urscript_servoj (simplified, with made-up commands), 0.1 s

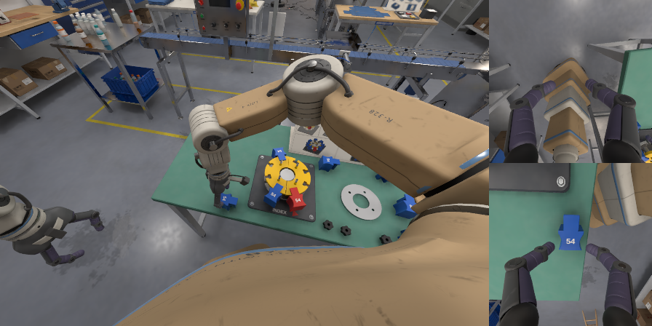R joints 89 -8 -108 82 -72 1 31, 339 -23 90, 0 0 -100, -86 52 0, 50, tips 0 -34 146, 0 33 146. L joints 107 58 -117 130 -75 -2 -55, 289 347 152, 0 0 -100, 83 -56 0, 47, tips 0 32 146, 0 -32 146. Torso joints 582. Base. Head -17 54. Camera 87 -19 621, 55 -17 -81, -30 -95 0
right: servoj([1.5487, -0.1374, -1.8883, 1.4318, -1.2562, 0.0114, 0.5476])
right: rq_move(155)
right: set_thumb([0.000, -0.034, 0.146])
right: set_index([0.000, 0.033, 0.146])
left: servoj([1.8668, 1.0159, -2.0399, 2.2640, -1.3050, -0.0297, -0.9594])
left: rq_move(159)
left: set_thumb([0.000, 0.032, 0.146])
left: set_index([0.000, -0.032, 0.146])
set_torso([0.582])
set_base([0.000, 0.000, 0.0000])
set_head([-0.3013, 0.9495])

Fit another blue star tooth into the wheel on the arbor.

right: servoj([1.5154, -0.1441, -1.9134, 1.4028, -1.2316, -0.0091, 0.5276])
right: rq_move(154)
set_base([0.000, 0.000, 0.0001])
set_head([-0.2994, 0.9495])
